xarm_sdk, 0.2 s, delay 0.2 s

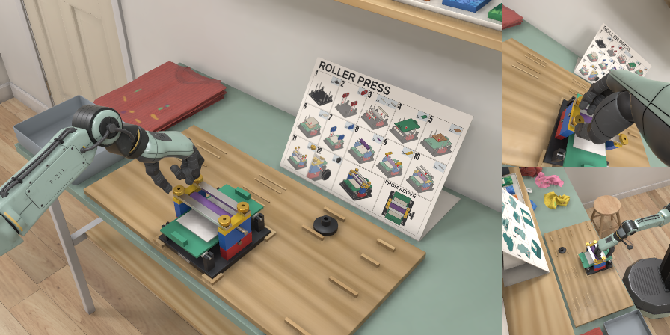R 524 150 169, 10 0 -100, 99 5 10, 28, tips 19 32 149, 31 79 150, 8 80 150, -13 48 80. Base. Camera 174 -765 965, 40 67 -62, 84 -54 -4
arm.set_servo_cartesian([524.5, 150.0, 169.2, 174.5, 0.1, 92.7])
arm.set_gripper_position(207)
arm.move_thumb(19.5, 32.2, 148.9)
arm.move_index(31.0, 79.3, 149.8)
arm.move_middle(7.9, 79.6, 149.8)
arm.move_ring(-13.4, 48.3, 79.8)
base.move(0.0, 0.0, 0.0)

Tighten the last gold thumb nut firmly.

arm.set_servo_cartesian([524.2, 149.2, 160.2, 174.4, -0.1, 92.6])
arm.set_gripper_position(208)
arm.move_thumb(19.5, 32.0, 149.0)
arm.move_index(31.8, 79.3, 149.8)
arm.move_middle(7.9, 80.1, 149.9)
arm.move_ring(-13.4, 48.3, 79.9)
